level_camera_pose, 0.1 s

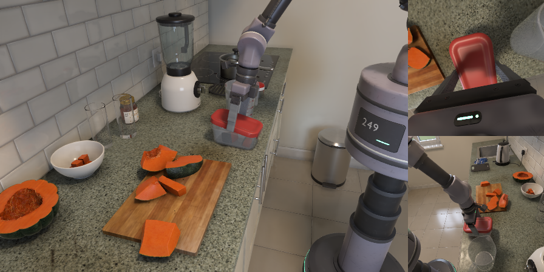R 96 467 891, -16 99 -2, 44 9 90, 98. Camera 547, -1 50 86, 100 3 0
R524617473484599498544509590098

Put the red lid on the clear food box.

R523619473492600495544508589091
